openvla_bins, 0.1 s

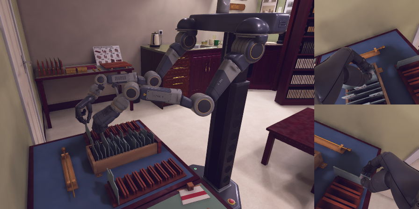R -382 89 1064, 12 99 7, -86 14 -48, 3, tips 15 37 124, 24 55 126, 6 55 125, -10 40 66, -22 39 60. L -251 111 895, -22 74 64, 82 -21 53, 0, tips 15 -40 124, 24 -52 126, 6 -54 125, -10 -43 56, -22 -42 51. Base. Camera 600, 1 -92 -39

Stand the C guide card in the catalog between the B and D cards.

128 128 128 128 128 128 0 128 130 128 128 128 128 128 127 128 128 128 128 128 128 128 128 129 130 126 128 127 0 128 128 128 128 128 128 128 128 128 128 128 128 128 128 128 128 128 128
